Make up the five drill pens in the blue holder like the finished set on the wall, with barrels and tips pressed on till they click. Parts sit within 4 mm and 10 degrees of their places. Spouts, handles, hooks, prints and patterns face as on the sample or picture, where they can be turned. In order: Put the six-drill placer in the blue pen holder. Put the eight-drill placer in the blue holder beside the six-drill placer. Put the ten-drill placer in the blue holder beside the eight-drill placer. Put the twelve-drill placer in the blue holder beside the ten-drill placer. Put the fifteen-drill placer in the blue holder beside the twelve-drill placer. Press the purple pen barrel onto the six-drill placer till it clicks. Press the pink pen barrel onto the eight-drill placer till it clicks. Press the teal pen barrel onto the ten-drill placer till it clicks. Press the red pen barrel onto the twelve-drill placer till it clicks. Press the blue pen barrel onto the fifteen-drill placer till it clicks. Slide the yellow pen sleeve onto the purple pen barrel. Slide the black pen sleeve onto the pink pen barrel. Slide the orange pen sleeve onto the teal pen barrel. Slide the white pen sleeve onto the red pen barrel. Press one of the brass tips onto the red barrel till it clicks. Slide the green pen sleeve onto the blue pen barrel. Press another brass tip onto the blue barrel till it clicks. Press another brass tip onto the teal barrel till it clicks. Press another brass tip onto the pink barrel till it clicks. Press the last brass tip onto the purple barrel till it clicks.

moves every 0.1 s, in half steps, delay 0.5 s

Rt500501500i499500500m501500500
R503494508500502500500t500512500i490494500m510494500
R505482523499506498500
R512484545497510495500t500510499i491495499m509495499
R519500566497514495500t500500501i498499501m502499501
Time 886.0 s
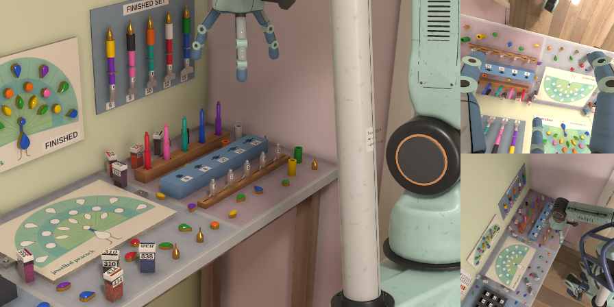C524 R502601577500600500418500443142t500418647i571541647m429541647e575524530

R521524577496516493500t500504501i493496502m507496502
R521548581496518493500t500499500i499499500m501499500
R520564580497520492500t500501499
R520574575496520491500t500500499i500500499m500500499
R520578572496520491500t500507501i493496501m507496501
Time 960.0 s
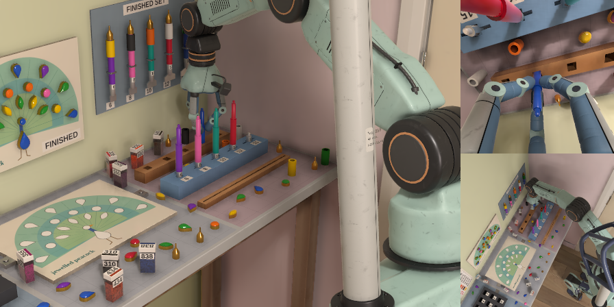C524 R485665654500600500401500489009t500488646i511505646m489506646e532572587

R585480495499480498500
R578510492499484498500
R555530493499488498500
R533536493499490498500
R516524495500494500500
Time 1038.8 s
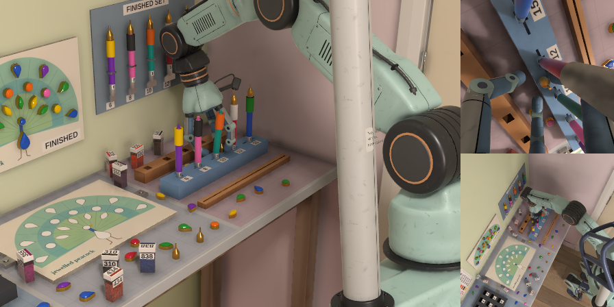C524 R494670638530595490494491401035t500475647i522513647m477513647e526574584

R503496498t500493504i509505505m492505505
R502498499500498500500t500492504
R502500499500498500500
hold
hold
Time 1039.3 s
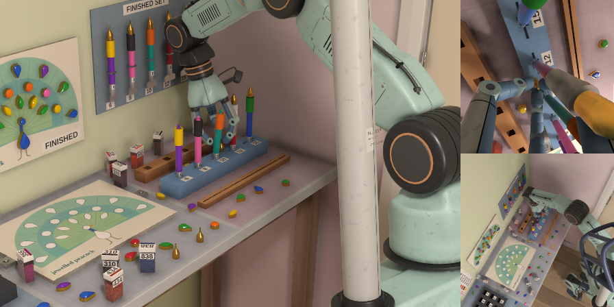C524 R496666637529595492510488401006t500487643i508505642m491505642e528568582

hold
R497500502
R493500504
R495500503
R498500501
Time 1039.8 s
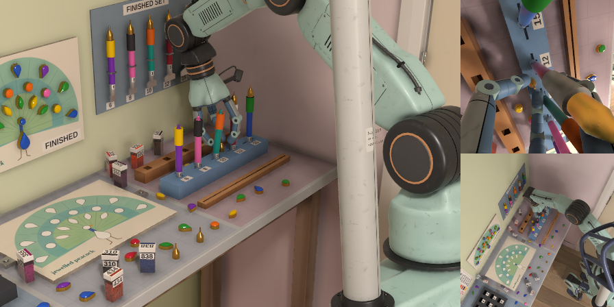C524 R496665637529595493514488402023t500480647i517509647m483510647e529567581

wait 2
Rt500505500i496498500m505497500
hold
Rt500505500i495498500m505497500
Rt500505500i495498500m505497500
Rt500505500i495497500m505497500
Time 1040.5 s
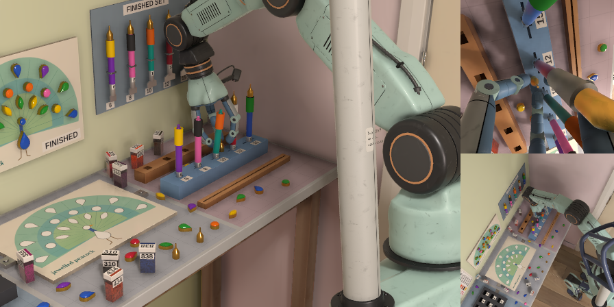C524 R495665637529595493514488402023t500480647i517509647m483510647e528568582

Rt500505500i495497500m505497500
Rt500505500i495497500m506497499
Rt500505500i495497500m505497499
R496490500i497498499m502498499
R486474504t500503498i495497497m505497497
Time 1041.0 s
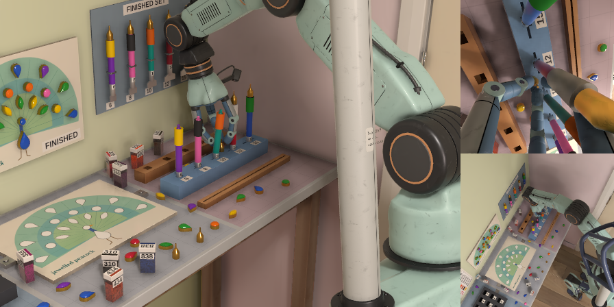C524 R496665637529595493514488402010t500487647i512507647m489506647e528568582

R479458504500502500500t500504497i494496496m506496496
R478444502501506502500
R481444500505514504500
R487454499508524505500i495497497
R493466500508528505500
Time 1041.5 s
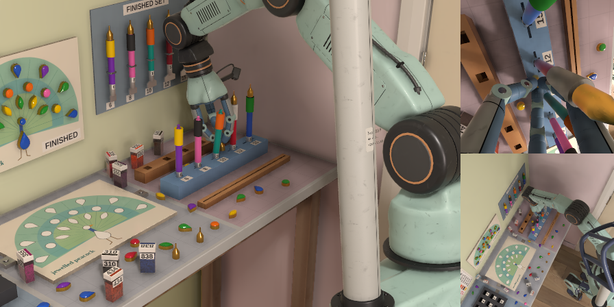C524 R495664637529595492514488402000t500492648i507504648m493504647e528568582

R496474500507530507500
R496474498507530507500
R498476497506530506500
R500478496506530506500
R501478497506530506500
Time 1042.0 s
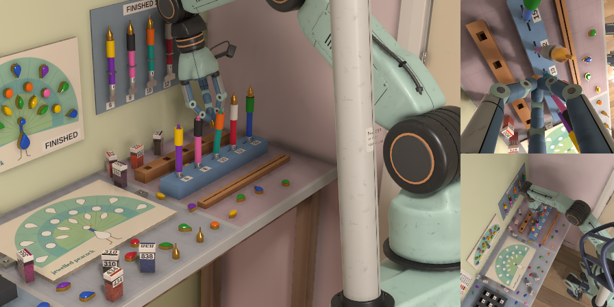C524 R490650638525596493501492400000t500492647i507504647m494503647e528565580

R501478497506528506500
R500480496506528506500
R501480494504530507500
R503480493504530507500
R505480492504530507500
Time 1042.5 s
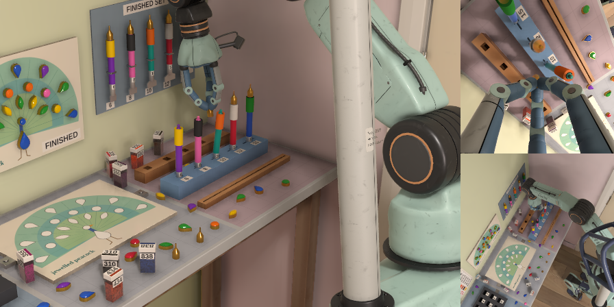C524 R489644637517598493473498404000t500492647i507504647m494503647e532560577

R505482492503530508500
R506482491503530508500
R508482490502530506500
R509484487502530506500
R510486486502530506500
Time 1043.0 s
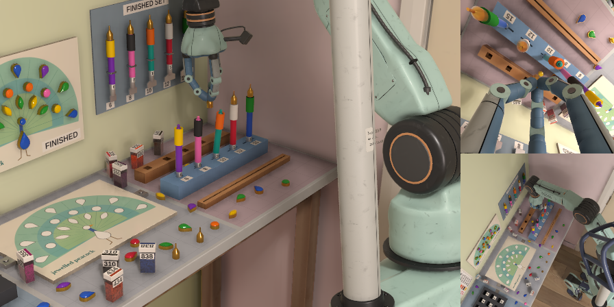C524 R489638636510599494447500415000t500492647i507504647m494503647e536554574

R514488484502530506500
R515490483500530507500
R518494479500530507500
R519498478499528506500
R518502479499522506500
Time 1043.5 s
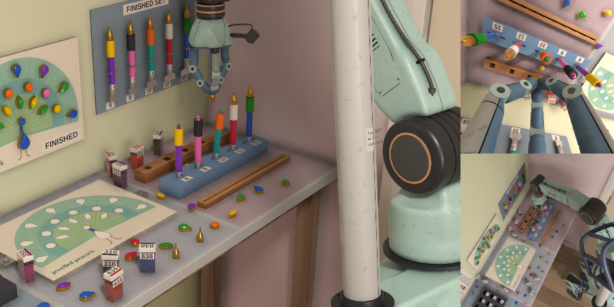C524 R491634633501600495425498434000t500492647i507504647m494503647e541547570

R514504484499516503500
R509502492498510501500
R503500498
hold
hold
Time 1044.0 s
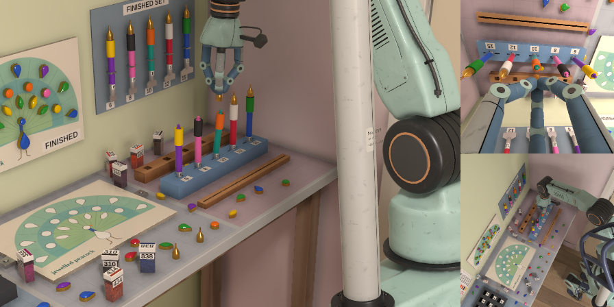C524 R495632628494600496410493457000t500492647i507504647m494503647e547541564

R497510499506500501500
R496518500508500502500
R497516502
R499514503m504497497
R498512501
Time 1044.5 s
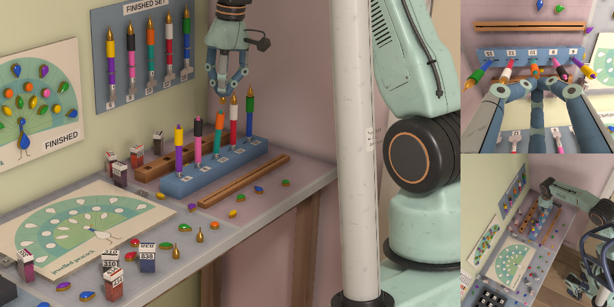C524 R497632626492600496408491463000t500492647i507504647m494503647e549539562

R498512501
R498520501
R498528501
R498526501
Ri495497497m506497497
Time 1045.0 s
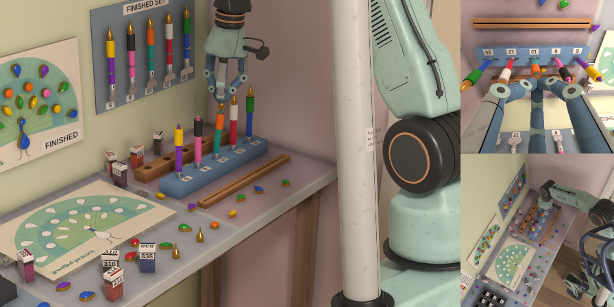C524 R496636626492600499408492463000t500492647i507504647m494503647e549539562

R502510499
R502506499
R500504500
hold
hold
R498504501498500497500
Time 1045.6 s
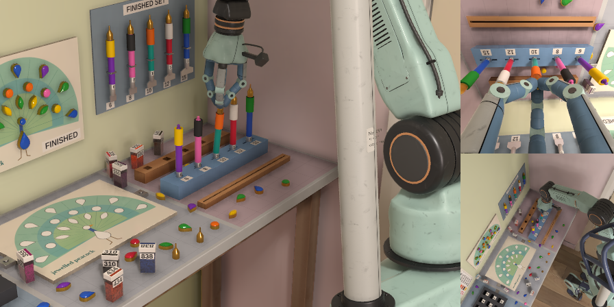C524 R496639627491600500408492463000t500493646i507504646m493504646e548540563

R495504503497500495500
R492504505496500493500
R490504506493500493500
R491504508493500493500
R493504507494500494500
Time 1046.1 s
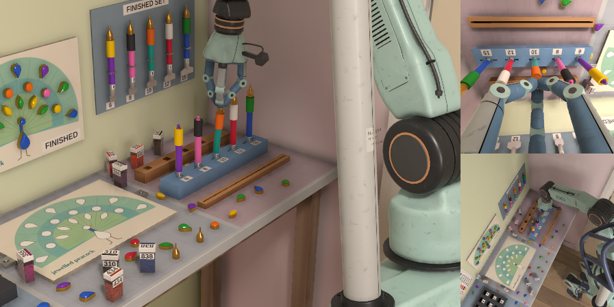C524 R496639627492600499408492463000t500493646i507504646m494504646e548540563

R495504503497500495500
R497504502498500497500
hold
hold
hold
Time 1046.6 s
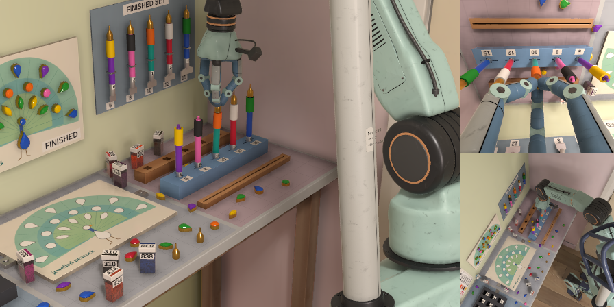C524 R494639628498600495407496463000t500493646i507504646m494504646e544543567

Rt500502499i498498499m503498499
R500502500t500501500i499500500m501500500
R500500500t500498500i502501500m498501500
R500496500t500495500i504502500m496502500
R501480494t500489500i509505500m490505500
R499462484t500489500i509505500m490506500
R497462459t500493500m493504500
R494474432502500499500
R491498413
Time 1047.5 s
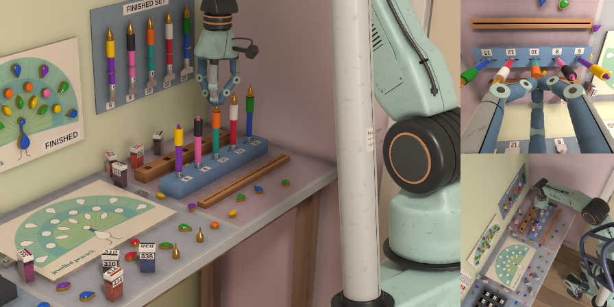C524 R493639629499600493407497463001t500492646i508505647m493504647e543545568

R492522403502500499500
R492538403
R492548406503500501500
R492554410
R492558410
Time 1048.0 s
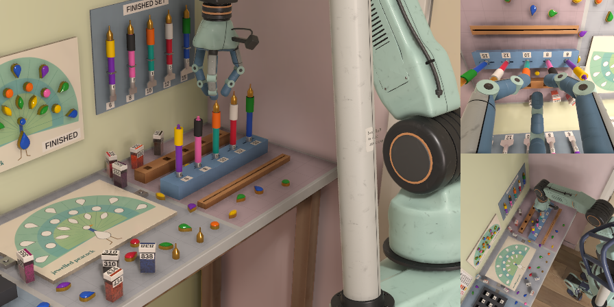C524 R492631620500600494407497463023t500480646i517510646m483510646e546539561

R492558410500500500500
R491556413503500501500
R493556412
R493558412502500499500
R491558413
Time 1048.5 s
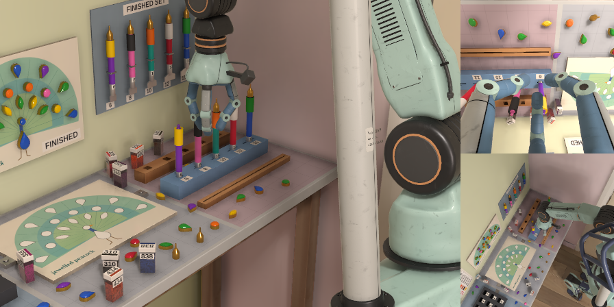C524 R490642594500600497407499463024t500480646i517510647m483510646e549533550

R493554419501500502500
R495546437501500502500
R497534459
R498516482
R500504496
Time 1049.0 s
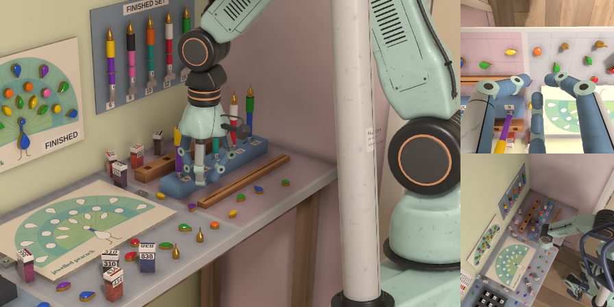C524 R488658569500600499407500463024t500480646i517510647m483510646e545533546

hold
hold
R500510500
R500520500
R500522500
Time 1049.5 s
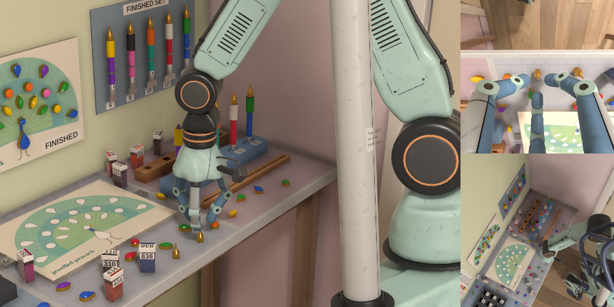C524 R487669554500600500407500463024t500480646i517510647m483510646e538536544

R500518500
R502512499
hold
hold
hold
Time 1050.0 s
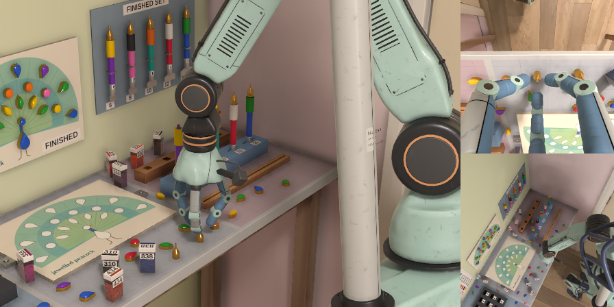C524 R487671554500600500407500463024t500480646i517510647m483510646e536537544

Rt500504500i496497500m504498500
hold
Rt500504500i496497500m504498500
Rt500504500i495497500m504497500
Rt500504500i495498500m504497500
Rt500504500i495498500m504497500
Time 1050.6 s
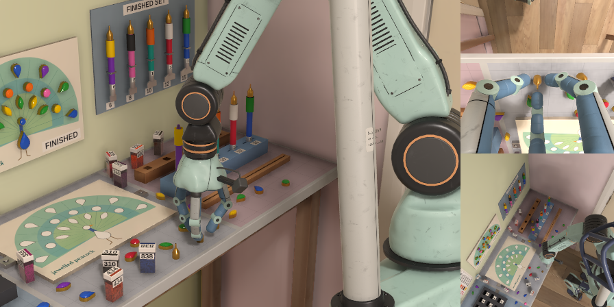C524 R487674554500600500407500463024t500480646i517510647m483510646e535538545

Rt500504500i495497500m504498500
Rt500504500i495497500m505498500
Rt500504500i495497500m505498500
Rt500504501m505497500
R498488501t500501499i497498498m503498498
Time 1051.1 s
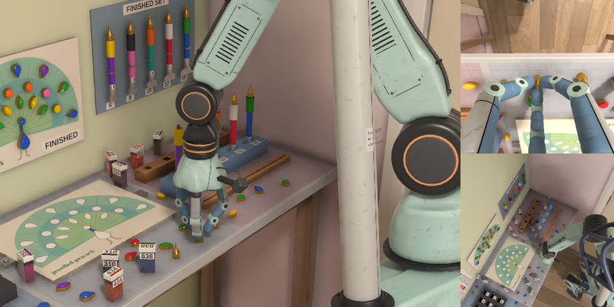C524 R487674554500600500407500463009t500487646i511506647m489506647e535538545

R500466504t500504497i493496495m506496495
R500450519
R498442542i494497496
R497442562i495497497m505497497
R498444575
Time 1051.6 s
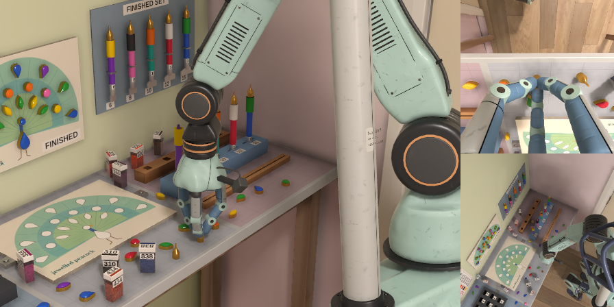C524 R487673554500600500407500463000t500491648i506504648m493504648e535538545

R497444580
R497444580
R496442579
R496438576
R496438576
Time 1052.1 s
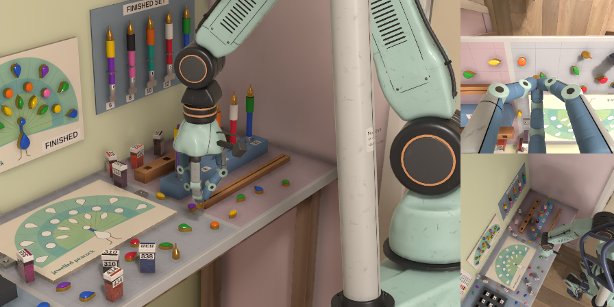C524 R486659564500600500407499463000t500491646i505503647m493504646e543534544

R496438576
R496440576
R496446579
R497462580
R498486578
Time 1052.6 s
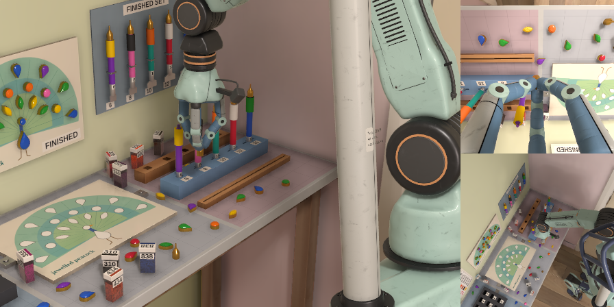C524 R486642586500600499407499463000t500491646i505503647m493504646e548533547

R496508564
R498522544
R499520524
R499510510
hold
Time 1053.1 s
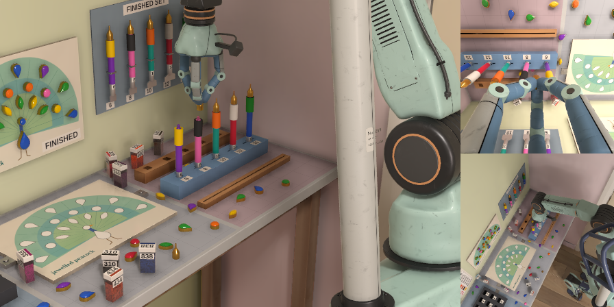C524 R485629608500600500407500463000t500491646i505503647m493504646e547535553

hold
hold
R498508497498500501500
R497518495
R498520497498500501500
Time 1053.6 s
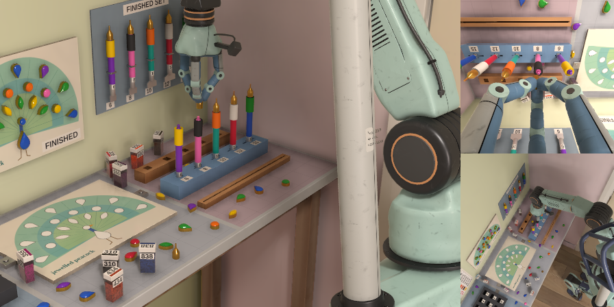C524 R484633617500600500407500463000t500491646i505503647m493504646e543540560

R497514499
R500510500
R500512500
R500520500
R499526503
R501522502
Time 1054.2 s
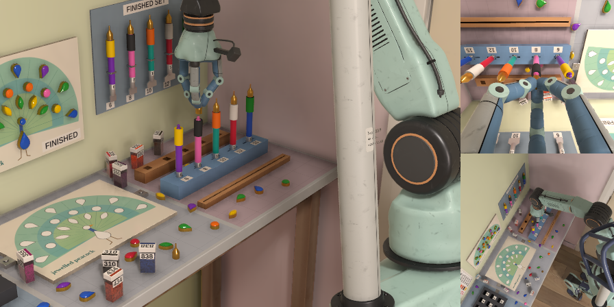C524 R484635616499600499407499463000t500491646i505503647m493504646e542540560

hold
R500510500
R500504500
R500504500
R500504500500500500500
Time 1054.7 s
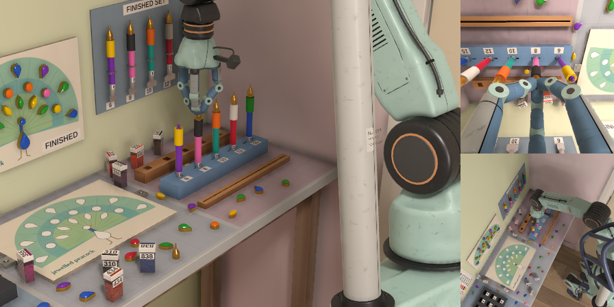C524 R484639617499600499407498463000t500491646i505503646m493504646e541541561

hold
hold
R500502500t500502500i497498499m503498499
Rt500499500i499500500m501500500
R500500500t500498500i502501500m498501500
R502496499t500496500i504502500m496502500
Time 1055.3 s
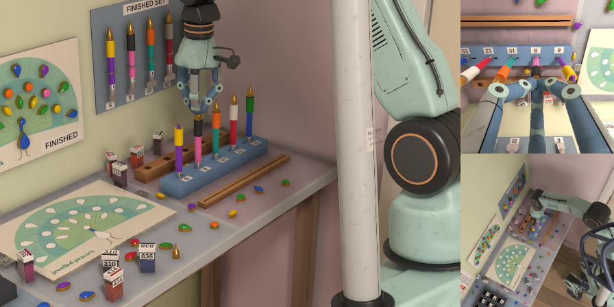C524 R484639616499600499407498463000t500491646i505503646m493504646e542541561

R500480493t500489500i512507500m490506500
R498464482t500491500
R495464456i508505500
R494474428i503502500
R492498410
R491520401
R491538401
R491548404
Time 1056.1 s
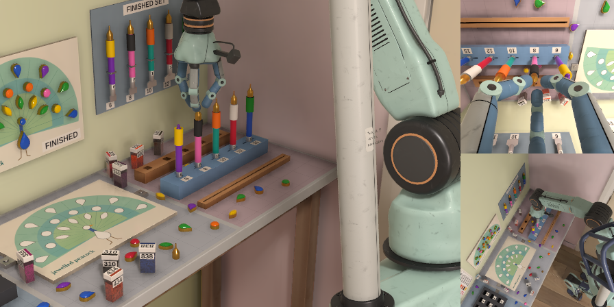C524 R484635615499600499407498463018t500482646i514508647m485508646e543539559

R490554407499500498500
R491556408
R492558410500500500500
R492560410
R490560411
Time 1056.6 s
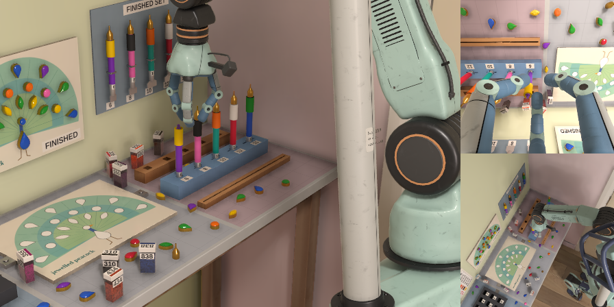C524 R481636591499600500407499463024t500480646i517510647m482510647e547533548

R490558411
R491556413500500500500
R492554417
R494544435
R497530459
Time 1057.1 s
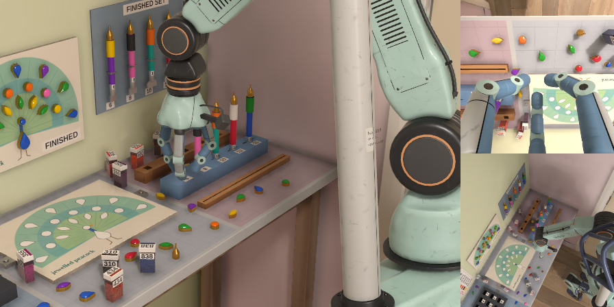C524 R479652565500600500407500463024t500480646i517510647m482510647e543533544

R499518479
hold
R500500500
hold
hold
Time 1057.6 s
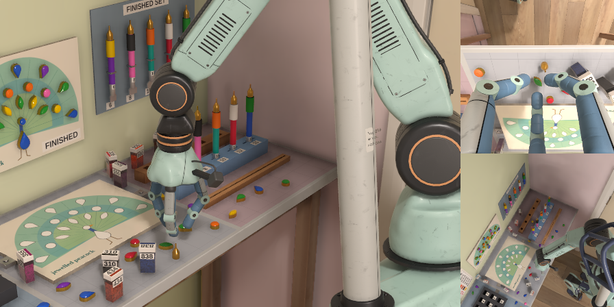C524 R477666542500600501407500463024t500480646i517510647m482510647e533537539

R500510500
R502520499
R501522502
R501518502
R500510500
